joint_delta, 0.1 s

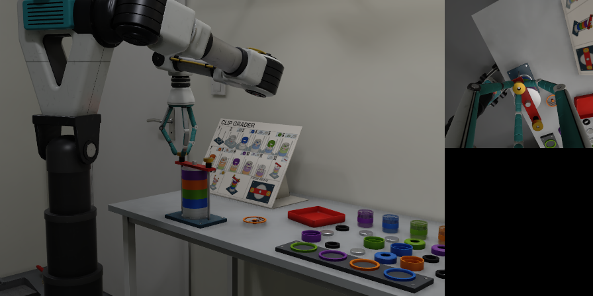R joints 67 25 -78 111 71 -99 155, 508 -8 1006, 0 0 -100, 28 -96 0, 26, tips 0 -19 198, 17 9 199, -18 9 199. Torso joints 496. Base. Camera -1041 -951 1283, 88 45 -14, 46 -89 -1

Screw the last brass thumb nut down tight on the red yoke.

R518504477499514518241503t500497500i501500499m499501499
